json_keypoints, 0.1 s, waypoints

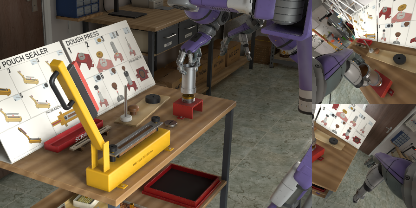R 372 -196 174, 0 0 -100, 100 0 0, 96, tips 15 -12 123, 21 106 124, 4 106 125, -13 107 122. L 423 69 171, 0 0 -100, -34 -94 0, 42, tips 15 -19 124, 24 -76 125, 6 -76 125, -10 -43 56. Base. Camera -506 1616 737, 53 -77 -36, -82 -57 1
{"right": {"points": [371.8, -195.8, 293.6, 313.8, -195.7, 173.6, 429.8, -195.8, 173.6], "thumb": [14.9, -12.0, 123.1], "index": [21.1, 105.6, 124.2], "middle": [3.9, 106.3, 125.3], "ring": [-12.6, 106.7, 121.6]}, "left": {"points": [421.9, 68.9, 291.2, 412.0, 39.5, 171.3, 433.0, 97.5, 171.2], "thumb": [15.2, -19.4, 124.1], "index": [24.0, -76.0, 125.3], "middle": [6.3, -76.2, 125.2], "ring": [-10.1, -42.8, 55.7]}, "base": [0.0, 0.0, 0.000]}

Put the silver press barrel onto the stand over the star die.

{"right": {"points": [371.8, -195.7, 293.7, 313.8, -195.6, 173.7, 429.8, -195.6, 173.7]}, "left": {"points": [422.1, 68.3, 279.6, 414.7, 45.8, 159.7, 430.7, 89.8, 159.5], "thumb": [18.3, -52.5, 113.2], "index": [21.4, -57.1, 121.3], "middle": [5.9, -58.0, 119.3], "ring": [-10.0, -42.7, 55.8]}, "base": [-0.2, 0.2, 0.000]}
